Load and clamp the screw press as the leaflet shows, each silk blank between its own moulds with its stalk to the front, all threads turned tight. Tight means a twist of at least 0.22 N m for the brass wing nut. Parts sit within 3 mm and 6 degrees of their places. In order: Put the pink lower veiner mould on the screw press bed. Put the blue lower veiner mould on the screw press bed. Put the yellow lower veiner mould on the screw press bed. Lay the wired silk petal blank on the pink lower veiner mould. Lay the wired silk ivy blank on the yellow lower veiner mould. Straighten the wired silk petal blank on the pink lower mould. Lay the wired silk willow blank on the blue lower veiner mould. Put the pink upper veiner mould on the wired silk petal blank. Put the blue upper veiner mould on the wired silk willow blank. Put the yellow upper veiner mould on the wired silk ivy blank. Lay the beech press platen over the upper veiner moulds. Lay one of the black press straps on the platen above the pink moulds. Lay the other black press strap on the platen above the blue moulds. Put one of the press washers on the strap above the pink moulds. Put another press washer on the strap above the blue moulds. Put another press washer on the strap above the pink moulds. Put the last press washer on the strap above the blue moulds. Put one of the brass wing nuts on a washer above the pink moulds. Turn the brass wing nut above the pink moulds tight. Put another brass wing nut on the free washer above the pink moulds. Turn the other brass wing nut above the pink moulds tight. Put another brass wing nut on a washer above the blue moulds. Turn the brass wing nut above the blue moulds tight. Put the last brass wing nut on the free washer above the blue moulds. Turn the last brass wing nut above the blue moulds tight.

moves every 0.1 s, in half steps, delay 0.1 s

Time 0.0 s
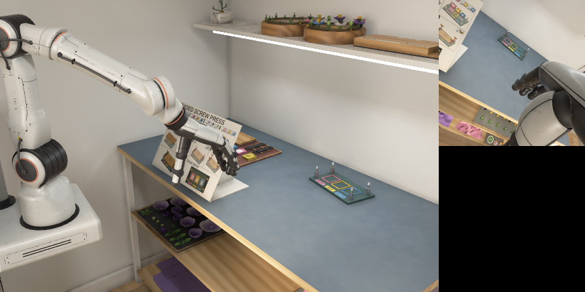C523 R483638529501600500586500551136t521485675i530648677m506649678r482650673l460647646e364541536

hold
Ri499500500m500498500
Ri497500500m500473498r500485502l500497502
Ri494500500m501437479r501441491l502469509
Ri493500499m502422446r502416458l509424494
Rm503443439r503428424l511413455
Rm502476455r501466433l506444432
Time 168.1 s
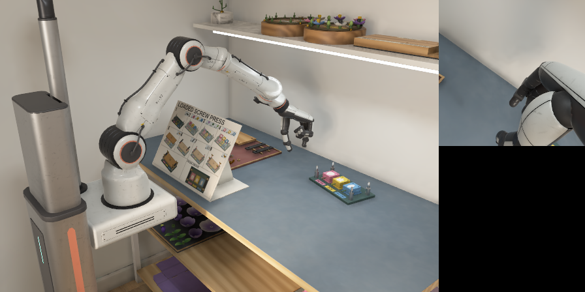C523 R576674670510599490587496549033t521529676i521605678m509561605r486558593l470556583e469565600

R433500585505494504500
R434500583506496502500
R433498585506496502500
R434496583504496501500
R434498583503496502500
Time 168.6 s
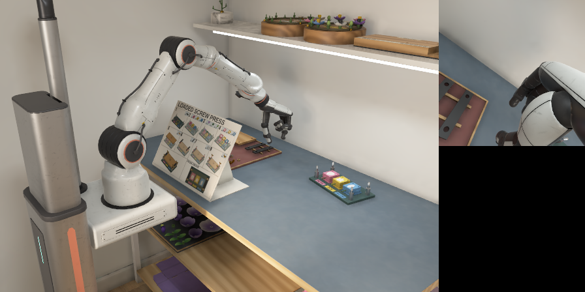C523 R558674694509599494585496552033t521529676i521605678m509561605r486557594l469556584e463566608

R434500583505496504500
R434498583506496502500
R434496583506496502500
R434498583503496502500
R434500583503496502500
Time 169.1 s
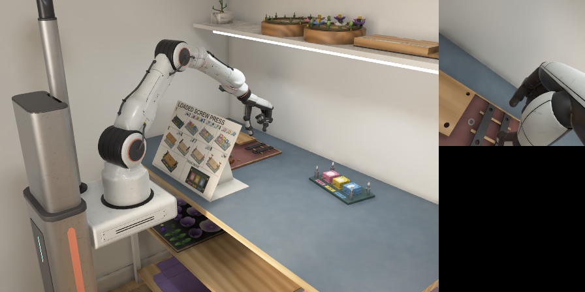C523 R540674718507600498583495555033t521529676i521605678m509561605r486557594l469556584e457571618

R434500583504496501500
R434498583506496502500
R436500582506496502500
R439504577504496501500
R449516564
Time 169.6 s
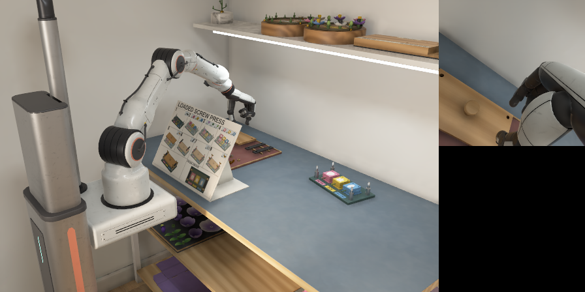C523 R520675744505600501581495558033t521529676i521605678m509561605r486557594l469556584e450583632

R463526545504498501500
R479530524
R494526508
R498516499
hold
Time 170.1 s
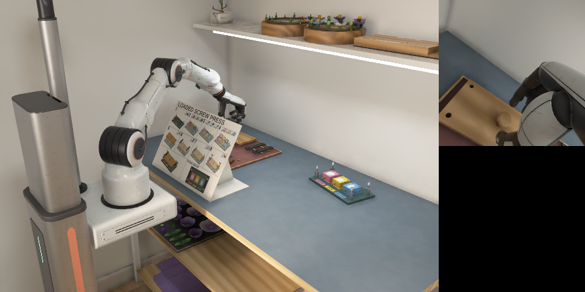C523 R513682754505600502581495559033t521529676i521605678m509561605r486557594l469556584e449589636

hold
hold
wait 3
R501496496
hold
R501498496
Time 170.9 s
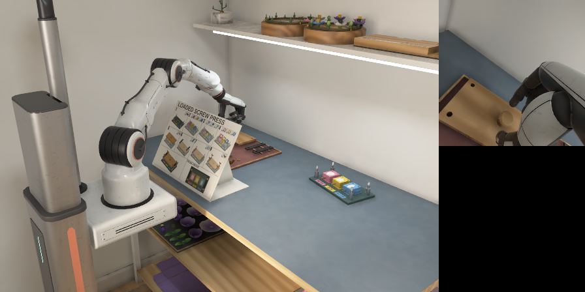C523 R513683753505600503581495559033t521529676i521605678m509561605r486557594l469556584e449589636

hold
hold
R504506498t500502500i500497500
R506516499t500505500i500495500
R504518498
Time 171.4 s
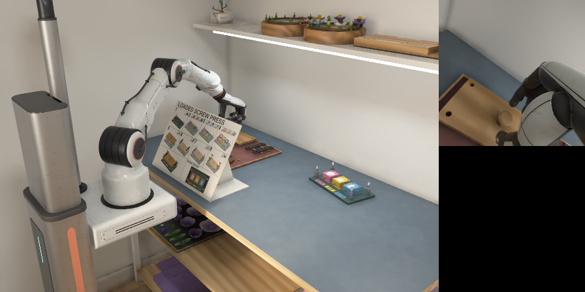C523 R514684753505600503581495559031t521530676i521604678m509561605r486557594l469556584e450590637

R501514498502500501500t500504500i500495500
Rt500503500i500495500
R500500497500500500500t500503500i500495500
Rt501499500i500499500
Rt501508498i501491498m500500498r500500498l501500499
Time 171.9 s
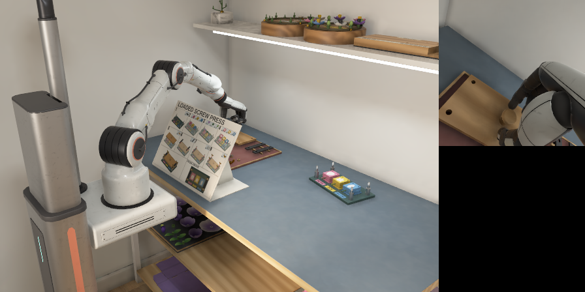C523 R514687754504600503581495559022t521536676i522597678m509561605r486557594l469556584e450591637

Rt500501500i499497500m500501500r500501500l501500501
Rt499503500i499496500r500500501
Rt499500501i499504500r500500501
Rt500502501i500503500m500500501
Rt500503500
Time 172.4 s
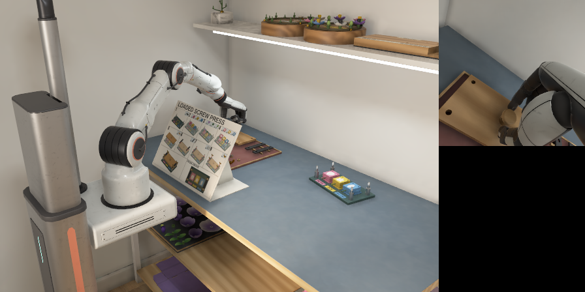C523 R514687754504600503581495559018t521539676i522595678m509562605r486557594l470556585e450591637

Rt500504500
Rt500505500
hold
Rt500504499i500495499m500500499r500500499l500500499
Rt501512496i501486497m500500496r500500496l500500496
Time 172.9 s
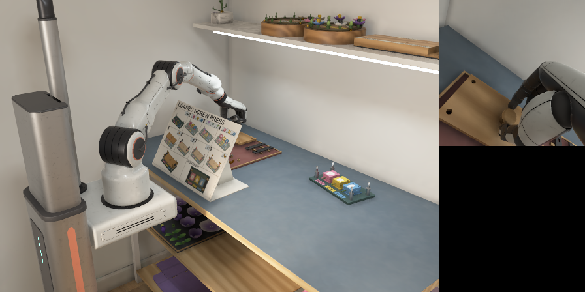C523 R514687754504600503581495559015t521543677i522596678m509562606r486557594l470556585e450591637

Rt502522492i503476493m500499495
Rt503528490i504472491m500500495r500500496l501501496
R500494497m500500495r500500496l501501496
R500478497t503528491i504472491m500500496r500500496
R502460494m500500496r500501496l500501497
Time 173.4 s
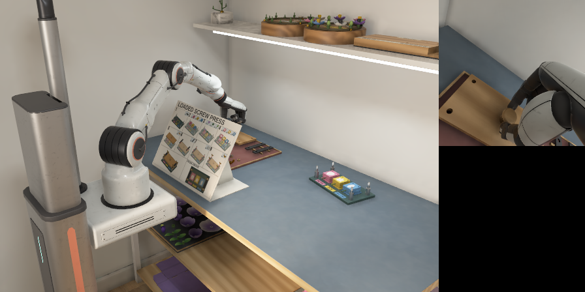C523 R514687753504600503581495559010t522546676i522593677m509562599r486557588l470557579e450591637

R509436484t503528490m500500496r500501496l500501497
R520424470500502500500
R538434446m500500496r499501496l500501497
R553458427499502502500m500500496l500501497
R562480414499504502500
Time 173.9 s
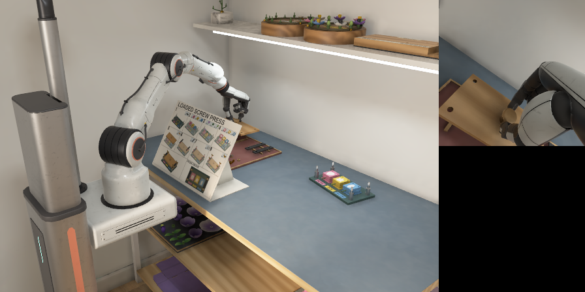C523 R519672747505600503581494558010t522546676i521593678m509562594r486558583l470558575e450581631

R562492414i505472490m500501497r500502498l500501498
R565498411500504500500
R564496413
R563496410499504502500t502527490m500501500r499502499
R563496410497504500500
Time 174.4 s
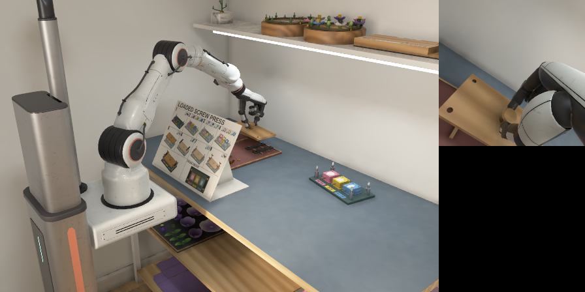C523 R538670721504600503583494556010t522546676i522593678m509563589r486560580l469560572e457569616

R564498413498504499500
R562496414500504500500
R564496413500504500500
R564496413498504499500
R562498411497504500500
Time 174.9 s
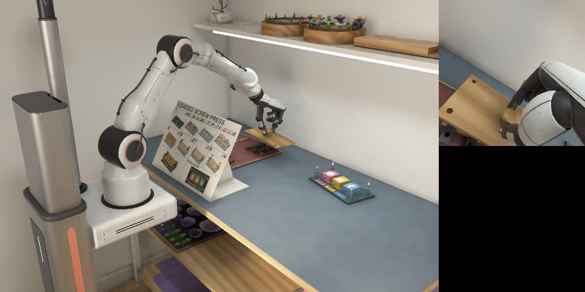C523 R556670697505600503585494553011t521546676i522593678m509564589r485561579l469560572e462564605

R564496413500504500500
R565496411500504500500
R563498410500504500500
R562496414500504500500
R562496414498506499500
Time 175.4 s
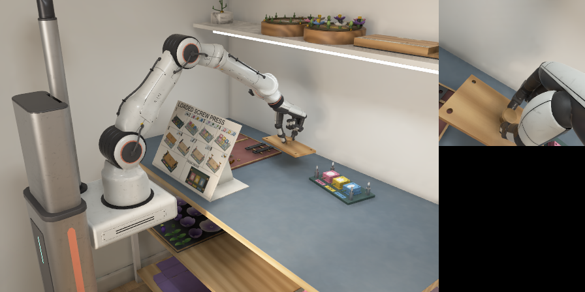C523 R573670673504600503587495550011t521546676i522593678m509564589r485561579l469560572e469563596

R564498413
R561498413500504500500
R562496411501504498500
R562496414500504497500
R564498413
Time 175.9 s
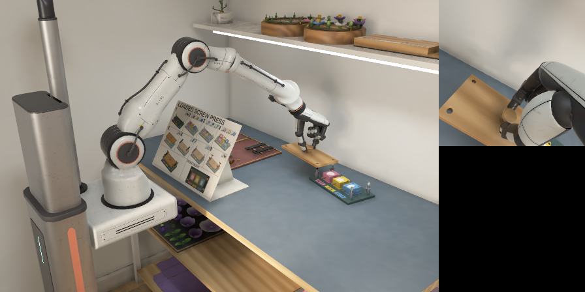C523 R591670649505600502589494546011t521546676i522593678m509564589r485561579l469560572e476566588

R562498414500504500500
R561496413
R557496418
R552498429500502497500
R541500443
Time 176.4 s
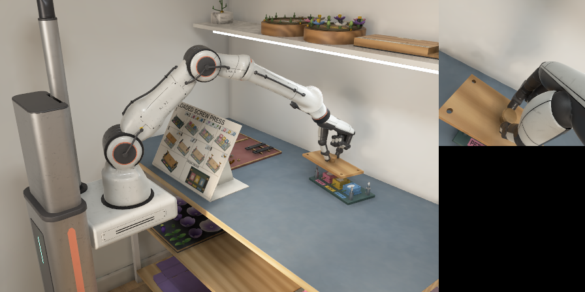C523 R608670626505600502590495544011t521546676i522593678m509564589r485561579l469560572e485572580

R523508467
R509512484
R501510496
hold
hold
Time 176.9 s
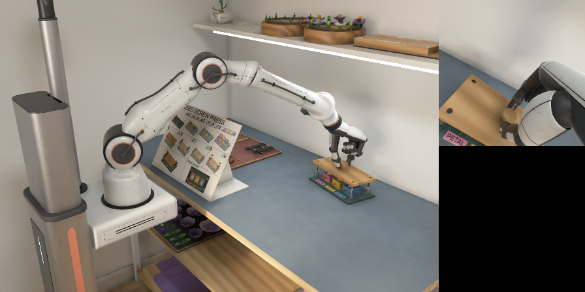C523 R613673620505600502590495544011t521546676i522593678m509564589r485561579l469560572e488574578

R497496500
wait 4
R497496500
R496496502
hold
hold
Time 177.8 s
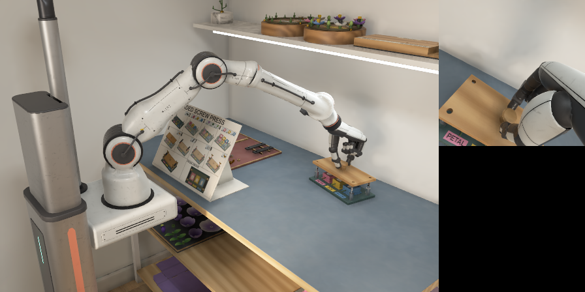C523 R613673620505600502590494544011t521546676i522593678m509564589r485561579l469560572e488574579

hold
R495500496503500500500
R495504494
R496506495
R496508499
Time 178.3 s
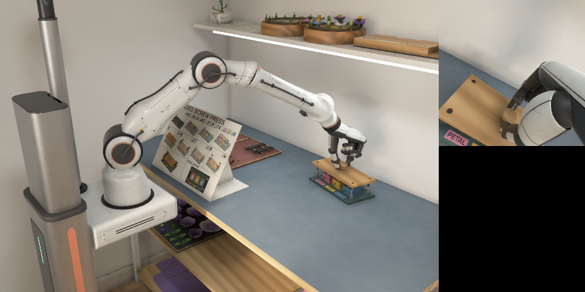C523 R613674619506600503590494544011t521546676i522593678m509564589r485561579l469560572e488574578

R497510500
R497510500
R497514500
R497518500
R497518500
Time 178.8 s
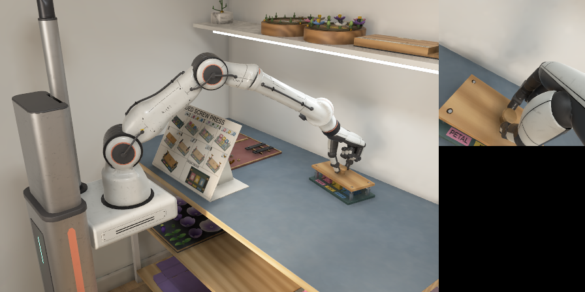C523 R612678620506600503590494544011t521546676i522593678m509564589r485561579l469560572e488575578

R498514499
R498506499
R498500499
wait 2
R497498500t501521493i503477493
Rt502517495i502484496
Rt501493503i500508503m500500503r500499502l501499501
Rt499465504i498534503m500498510r501496504l501498503
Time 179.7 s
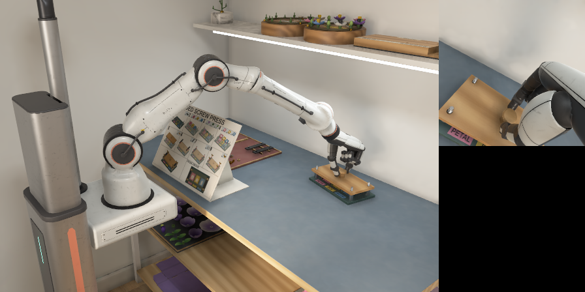C523 R612681620506600503590494544011t521546676i521593678m509564589r485561579l469560572e489576579

Rt497450502i498545501m499498513r500497509l501498504
Rt500448497i500540497m499500509r500498507l501497509
Ri502524495m500500507l501498508
Rt502485497i502512497m500500504r500500503
Rr500500503
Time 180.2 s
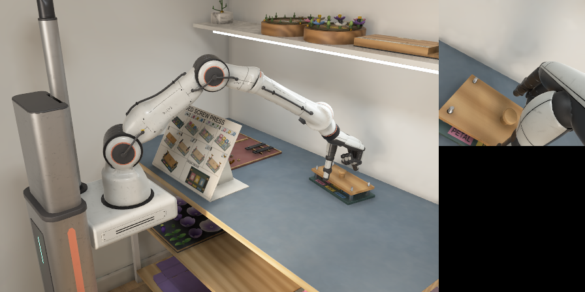C523 R612681620506600503590494544093t521487676i521640679m509562604r486557588l470556582e489576579

R498498499i500506498r500500503l500500502
R497492500t500507501i500494501r500500504
R495478504t500511502i499489502
R488464513
R468464539500498500500t500507500i500494500
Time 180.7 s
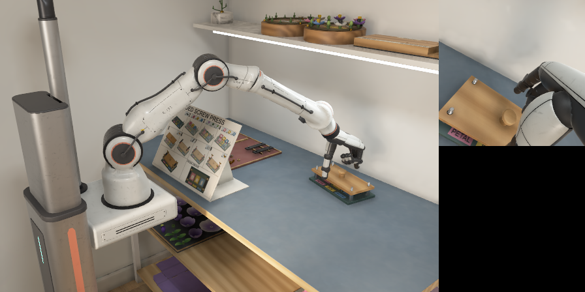C523 R612679620506600503590494544089t521491676i522641678m509562605r486557593l469556584e489575579

R451472565t500504500i500496500
R440486580499496502500t501500500i501500500
R435494586t500510501i500490501m500500498r500500498l501500499
R434496588499496502500t500502500i500499500m500500501r500500501l501500500
R434496588499494502500t500510501i500491501m500500498r500500498l501500499
